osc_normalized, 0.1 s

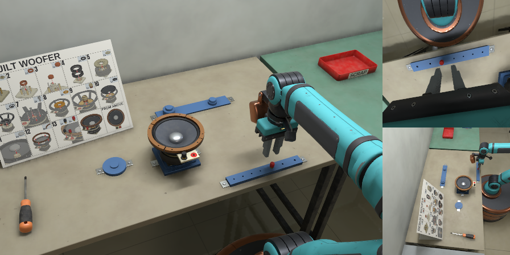R 288 6 85, -1 1 -100, -14 99 1, 25. Camera -450 467 901, 72 -21 -66, -25 -97 3

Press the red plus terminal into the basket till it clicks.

[0.001, -0.006, -0.039, 0.000, 0.000, 0.000, 0.55]
